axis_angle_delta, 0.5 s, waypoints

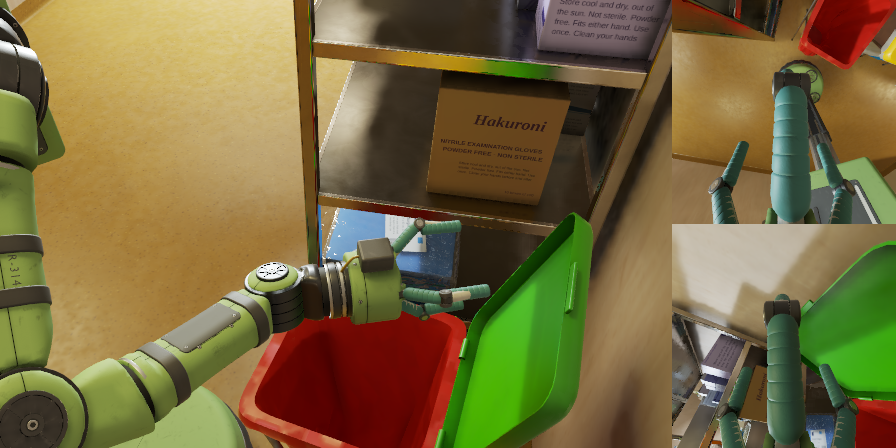R 465 -491 1109, 91 -41 0, -35 -79 -50, 102. L 413 -10 1306, 0 0 -100, 0 -100 0, 102. Camera 85 -790 1638, 39 60 -70, 84 -55 -1

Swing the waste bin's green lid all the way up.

done
